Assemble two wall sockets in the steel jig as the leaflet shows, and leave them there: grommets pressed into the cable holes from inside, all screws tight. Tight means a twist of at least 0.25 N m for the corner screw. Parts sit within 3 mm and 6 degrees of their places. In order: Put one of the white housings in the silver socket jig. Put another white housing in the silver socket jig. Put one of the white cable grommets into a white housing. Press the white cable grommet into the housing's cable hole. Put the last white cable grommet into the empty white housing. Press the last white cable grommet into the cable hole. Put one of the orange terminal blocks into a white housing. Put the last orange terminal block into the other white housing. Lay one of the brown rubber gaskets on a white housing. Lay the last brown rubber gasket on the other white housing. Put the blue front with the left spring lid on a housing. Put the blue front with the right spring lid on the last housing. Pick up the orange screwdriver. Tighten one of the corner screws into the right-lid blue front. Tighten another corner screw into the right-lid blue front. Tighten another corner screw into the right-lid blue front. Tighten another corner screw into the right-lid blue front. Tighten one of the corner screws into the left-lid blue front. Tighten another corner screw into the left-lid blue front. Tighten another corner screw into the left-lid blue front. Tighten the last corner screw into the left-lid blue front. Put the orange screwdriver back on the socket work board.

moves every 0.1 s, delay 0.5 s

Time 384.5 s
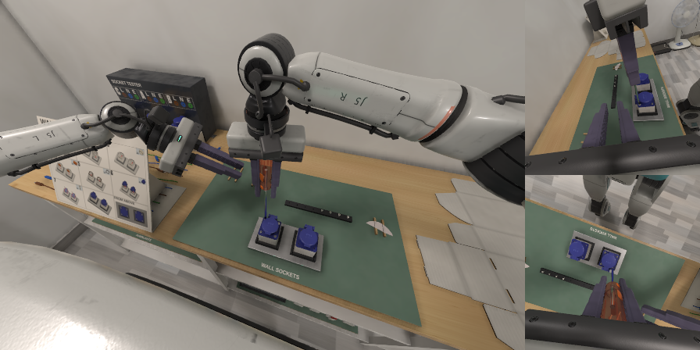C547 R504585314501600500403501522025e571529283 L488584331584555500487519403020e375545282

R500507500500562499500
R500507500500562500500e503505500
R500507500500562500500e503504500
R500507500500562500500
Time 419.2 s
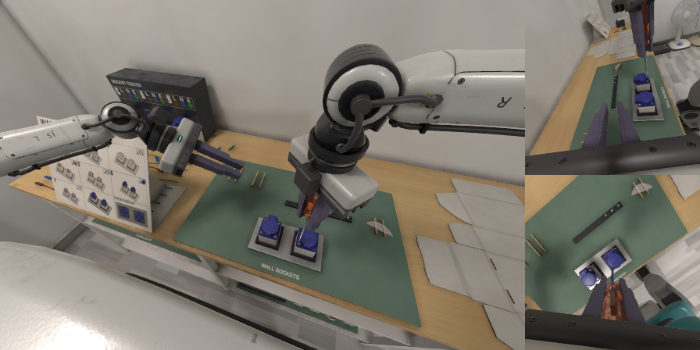C547 R525585295500600500546500411025e596512270 L488584331584555500487519403020e375545282

R501500500500440500500
R500500500500440500500
R500500500500441500500
R500500500500441500500
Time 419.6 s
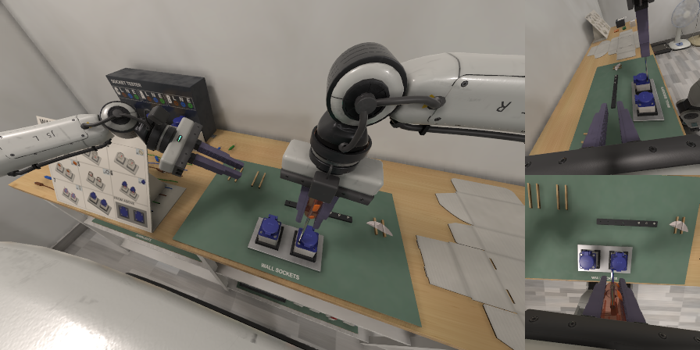C547 R526584295500600500596500470025e597516271 L488584331584555500487519403020e375545282

R500500501500441500500e501506501
R500500501500440500500
R500500500500440500500
R500500500500441500500
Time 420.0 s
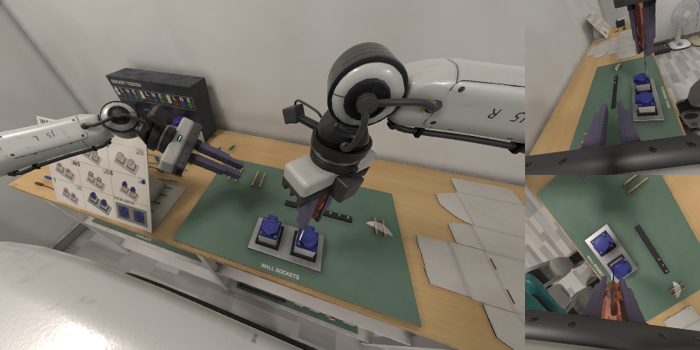C547 R526584295500600500583500556025e597521272 L488584331584555500487519403020e375545282

R500500500500441500500
R500500500500440500500
R500500500500440500500
R499500500500441500500
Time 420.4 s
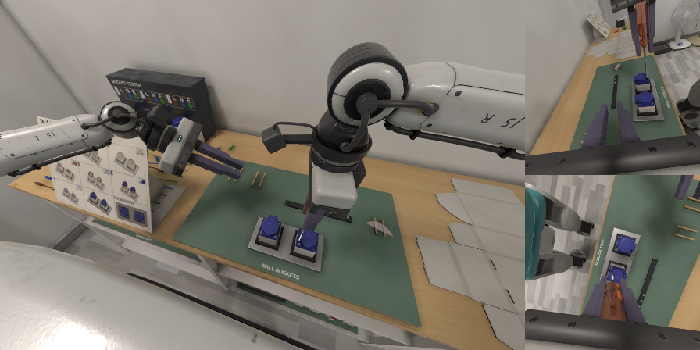C547 R526584295500600500507500600025e597524272 L488584331584555500487519403020e375545282

R499499501500441499500
R500500500500441499500e499502501
R500500500500440500500
R500501500500444500500
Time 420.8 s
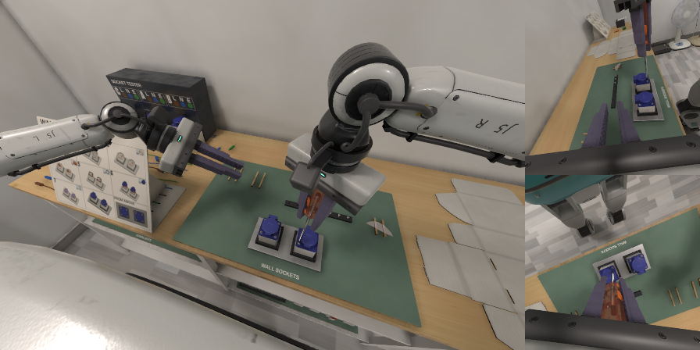C547 R526584295500600500426500568025e597528273 L488584331584555500487519403020e375545282

R500504500500466500500
R500506500500492500500
R500506500500523500500
R500507500500548500500
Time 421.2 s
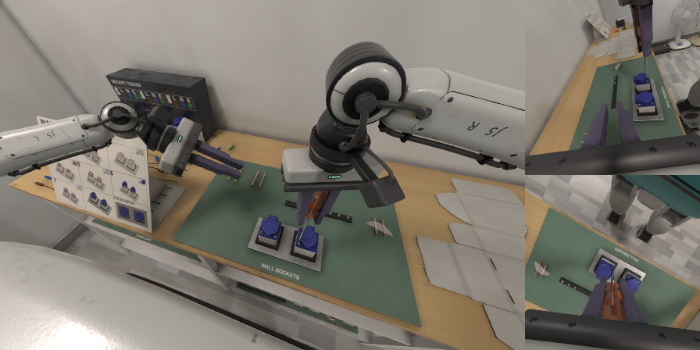C547 R526584295500600500401500485025e596530274 L488584331584555500487519403020e375545282

R500507500501558499500
R499507500501561499500
R500507500501562500500
R501507500501562500500
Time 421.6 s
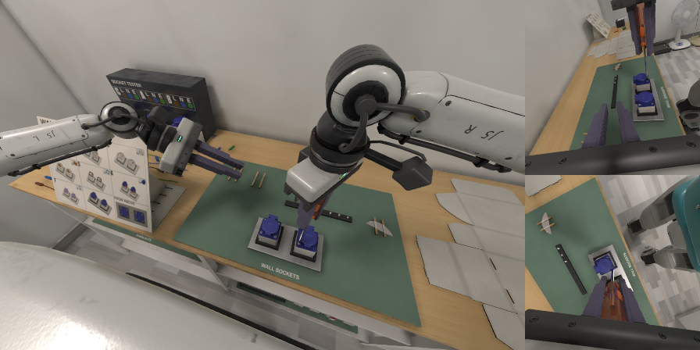C547 R526585296500600500421500438025e596532274 L488584331584555500487519403020e375545282

R501507500501562500500e503495498
R500507500501561500500e503494498
R500507500501561500500
R501507500501562500500
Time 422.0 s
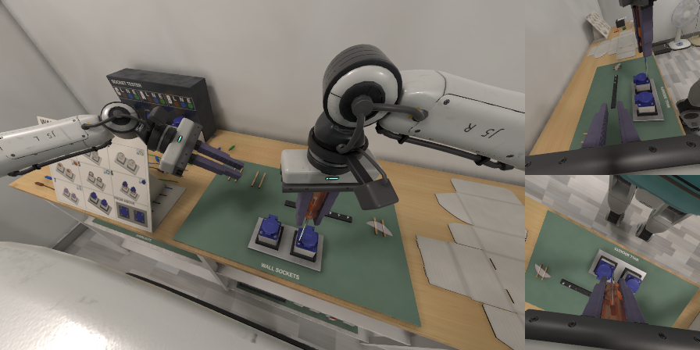C547 R525585296501600500401501511025e596530274 L488584331584555500487519403020e375545282

R501507500501562501500
R501507499501562501500
R500507499501562500500
R499507500501561500500
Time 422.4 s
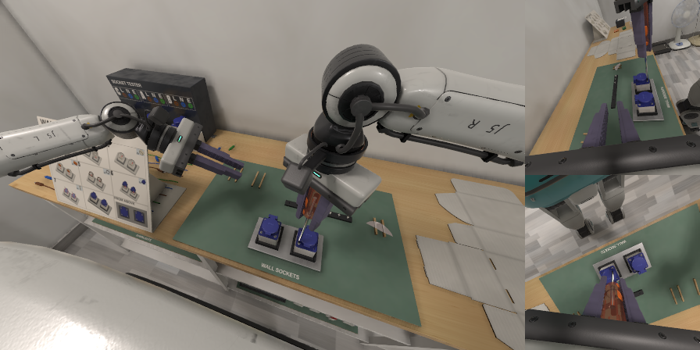C547 R525585295502600500447500585025e596527274 L488584331584555500487519403020e375545282

R500507500501561500500
R500507500501562501500
R500507500501562501500e502492497
R500507500501562500500
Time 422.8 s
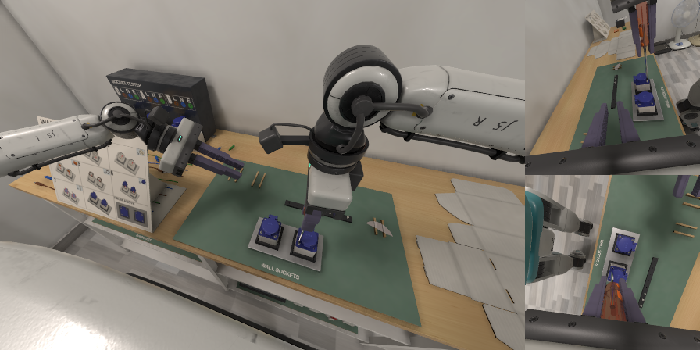C547 R526585295501600500533499594025e596525273 L488584331584555500487519403020e375545282

R500507500501562500500
R500507500501561500500
R500507500501561500500
R500507501501558500500
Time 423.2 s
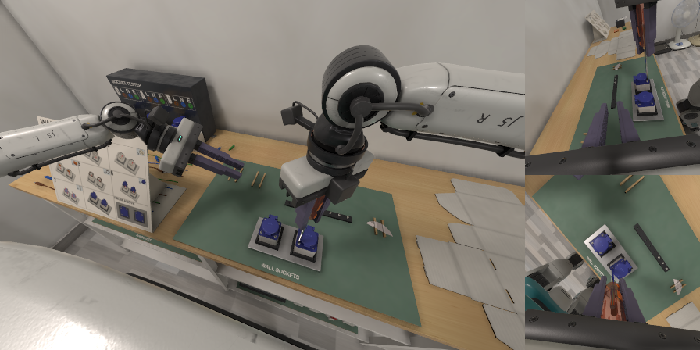C547 R525585295501600500594499533025e596522273 L488584331584555500487519403020e375545282

R500507501501537500500
R500507500500514500500
hold
hold
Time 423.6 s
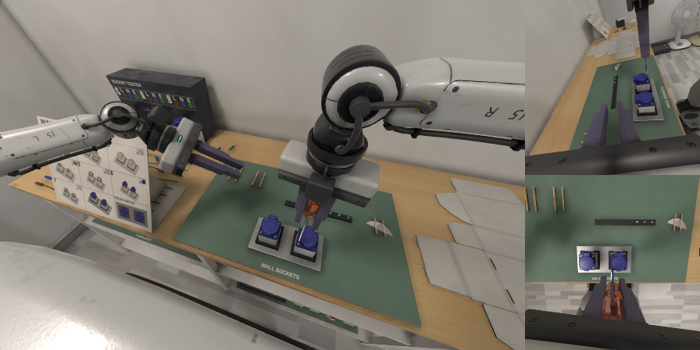C547 R525585295501600501584499446025e596518272 L488584331584555500487519403020e375545282

R501503500500502501500
R502500501500498502500
R502499501499476501500
R501499500500453500500
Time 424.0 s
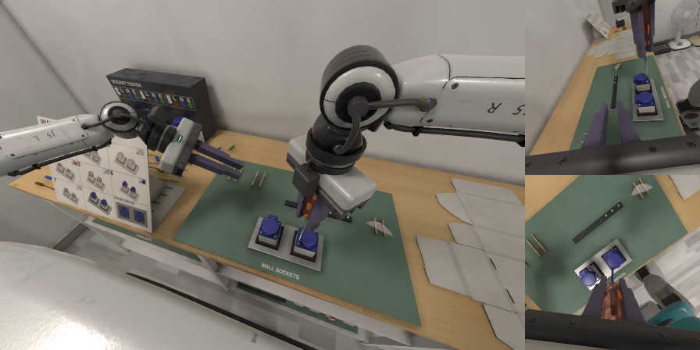C547 R525585295501600501545500411025e595515271 L488584331584555500487519403020e375545282

R500500500500443500500
R500500500500441500500
R500500500500441500500
R500500500500441500500
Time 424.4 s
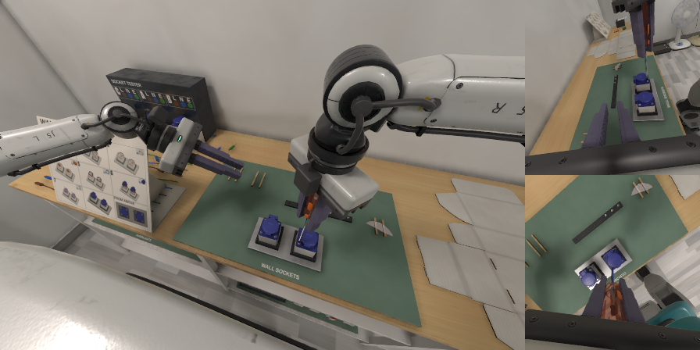C547 R525585295500600500546500411025e596516270 L488584331584555500487519403020e375545282

R500500500500441501500e500506501
R501500500500440501500
R500499500500440500500
R500500500500441500500
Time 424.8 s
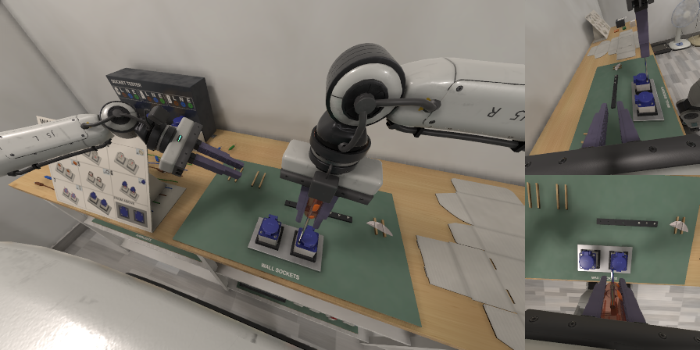C547 R526585295500600500596500470025e597520271 L488584331584555500487519403020e375545282

R500500500500441500500
R501500501500440500500
R500500501500440500500
R500500500500441500500
